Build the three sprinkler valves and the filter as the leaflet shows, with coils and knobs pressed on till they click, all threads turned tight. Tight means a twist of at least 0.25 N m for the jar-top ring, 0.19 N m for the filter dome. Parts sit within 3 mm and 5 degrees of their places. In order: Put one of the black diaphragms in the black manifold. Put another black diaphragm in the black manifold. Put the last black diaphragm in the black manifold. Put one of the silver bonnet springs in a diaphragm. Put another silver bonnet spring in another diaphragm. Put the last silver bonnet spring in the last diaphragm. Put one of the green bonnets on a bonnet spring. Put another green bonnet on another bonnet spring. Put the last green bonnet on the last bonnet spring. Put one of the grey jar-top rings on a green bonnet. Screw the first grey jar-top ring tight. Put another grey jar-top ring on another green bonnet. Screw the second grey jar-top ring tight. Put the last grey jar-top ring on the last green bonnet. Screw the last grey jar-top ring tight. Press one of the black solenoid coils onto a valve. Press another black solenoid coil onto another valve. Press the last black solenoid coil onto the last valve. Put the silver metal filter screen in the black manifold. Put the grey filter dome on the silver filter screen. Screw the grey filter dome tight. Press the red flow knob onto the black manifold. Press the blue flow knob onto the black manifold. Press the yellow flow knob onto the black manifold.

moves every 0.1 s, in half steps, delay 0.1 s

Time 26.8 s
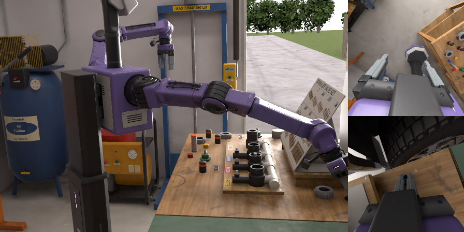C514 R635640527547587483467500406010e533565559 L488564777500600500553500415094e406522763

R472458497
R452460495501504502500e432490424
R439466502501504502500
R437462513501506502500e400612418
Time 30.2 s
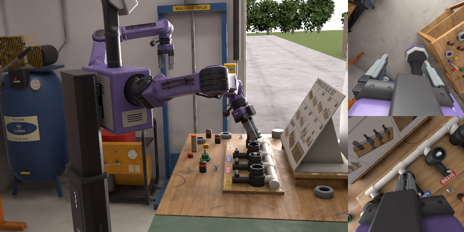C514 R577619618539587469437500423010e530551558 L488564777500600500553500415094e406521763

R499512498
R500514500
R500514500
R500514500
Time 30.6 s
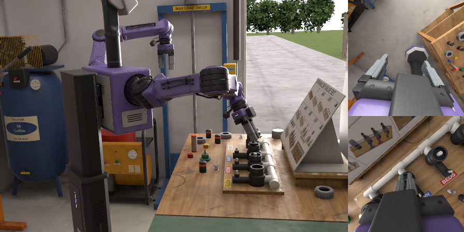C514 R577621618539587469437500423010e531551558 L488564777500600500553500415094e406521763

R500512500
R498514501
R498512501
hold
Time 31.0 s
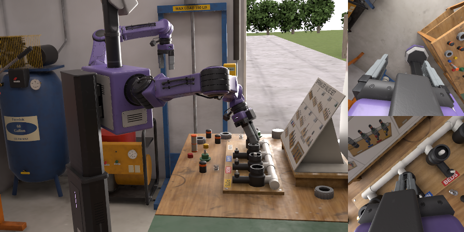C514 R577623618539587469437500423010e531551559 L488564777500600500553500415094e406521763

R500504500
hold
hold
hold
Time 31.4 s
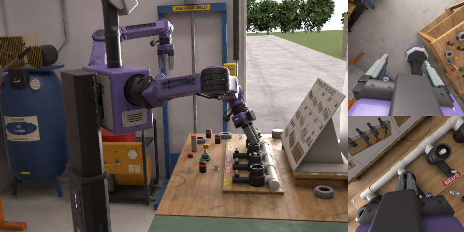C514 R577624618539587469437500423010e531551559 L488564777500600500553500415094e406521763

R500500500500500500513
R500498500
R498484501501498502500
R496470501501496504500
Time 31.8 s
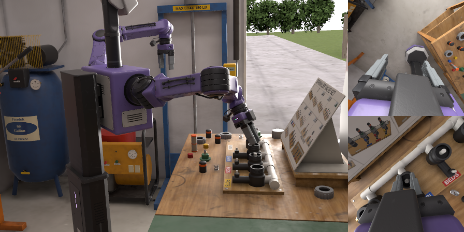C514 R577624618539587469437500423023e531551559 L488564777500600500553500415094e406521763

R489456506505486509500
R480452511509476514500
R472452516513468519500
R464454519513466521500
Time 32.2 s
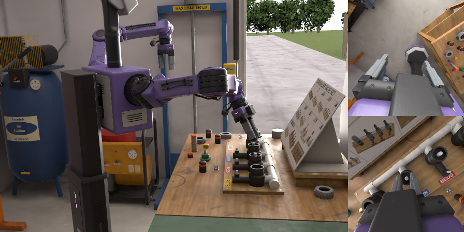C514 R576618619537589474443500418023e529552555 L488564777500600500553500415094e406521763

R460458520512464523500
R457458521510464524500
R455462522508466525500
R451464523508466525500
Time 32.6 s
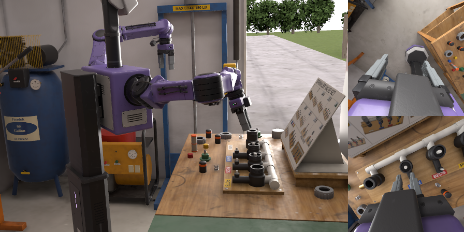C514 R569610622529595488462500407023e524555550 L488564777500600500553500415094e406521763

R448466522507466525500
R446468523505466526500
R446470523502466525500
R446476521502466525500
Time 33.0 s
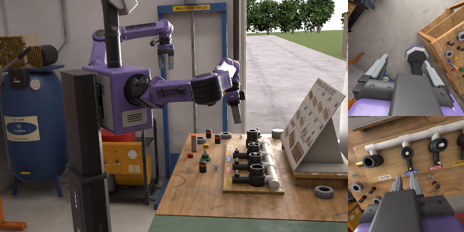C514 R560603626515599498483500402023e523555549 L488564777500600500553500415094e406521763

R451482519501470523500
R460488514500478519500
R475494508499488511500
hold
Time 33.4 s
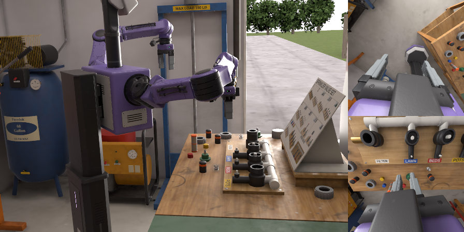C514 R551600630502600500501500400023e524552550 L488564777500600500553500415094e406521763

hold
hold
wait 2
B500500499
B500500494
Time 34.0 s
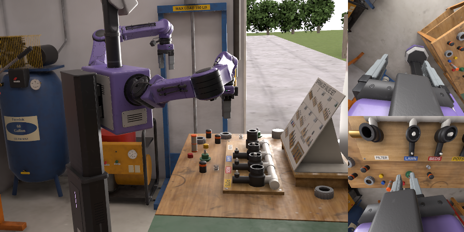C514 R550599630500600500503500400023e524552550 L488564777500600500553500415094e406521763

B500500486
B500500477
R501500497 L501500497 B500500470
L503500497 B500500463
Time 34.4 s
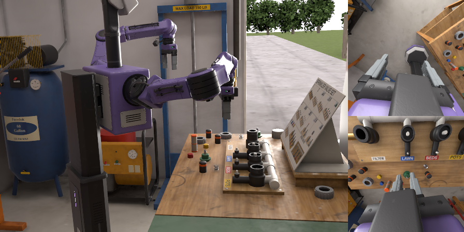C514 R549599625500600500499500400023e521552547 L494564774500600500549500413094e410521764

B500500456
R499500498 B500500449
B500500443
B500500438
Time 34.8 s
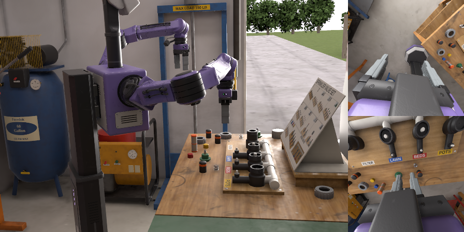C514 R545599608500600500485500401023e508552536 L511564764500600500537500407094e426521765

R499500498 B500500433
B500500428
L501498497 B500500423
B500500420
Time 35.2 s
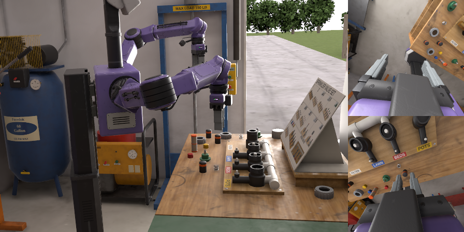C514 R536599585500600500466500406023e486552522 L533564744500600500518500402094e449521763

R499500498 B500500417
B500500415
B500500413
B500500413
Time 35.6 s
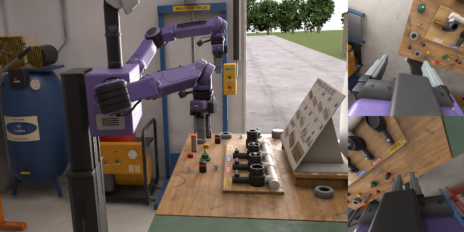C514 R518599560500600500444500417023e455552512 L554564715500600500494500400094e476521754

B500500413
B500500413
B500500413
B500500415
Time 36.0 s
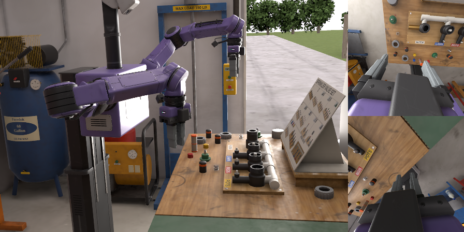C514 R494599540500600500425500433023e421552508 L568564681500600500469500405094e502521737

B500500418
B500500422
B500500426
B500500430
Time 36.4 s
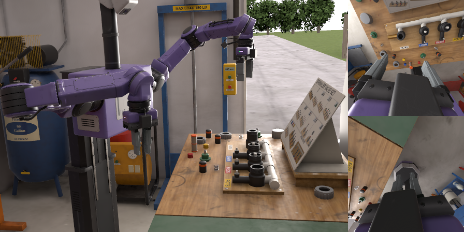C514 R468599527500600500412500453023e389552514 L573564646500600500448500415094e522521717

B500500435
L501500502 B500500441
B500500447
B500500453
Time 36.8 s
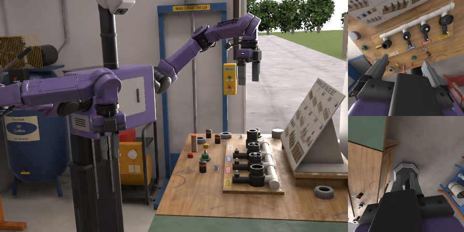C514 R446599521500600500405500470023e365552523 L571564620500600500433500426094e534521697

R503500501 B500500459
L501500502 B500500467
B500500474
L501500504 B500500482
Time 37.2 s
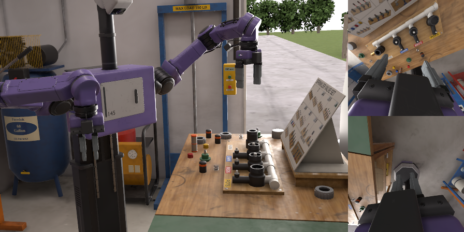C514 R432599519500600500402500481023e351552531 L567564604500600500425500434094e540521683

B500500489
R503498501 L501500504
hold
hold
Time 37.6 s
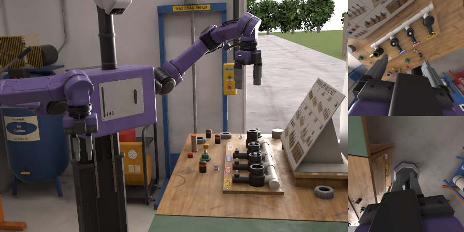C514 R429599519500600500401500483023e346552534 L566564600500600500423500436094e541521679

hold
hold
L512504511499500498500
L527512523497500497500
L546526548494500496500
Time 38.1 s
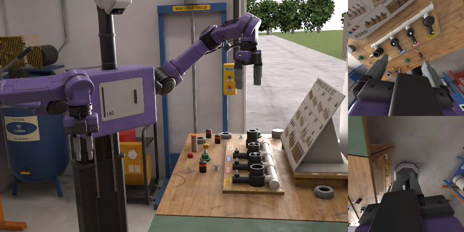C514 R429599519500600500401500483023e347552534 L566564601500600500423500436094e541521680

L558538569492500494460
L563548586491500492460e520578588
L566552594489500491460e523606591
L565556596488500489478e520628588
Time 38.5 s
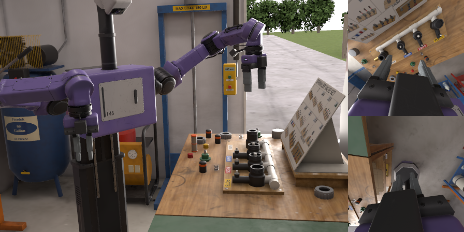C514 R429599519500600500401500483023e347552534 L576570611504600495423500436058e544530691

L567558596490500489500e510636579
L565560598490498491500
L565560598490498491500
L565562598490498491500
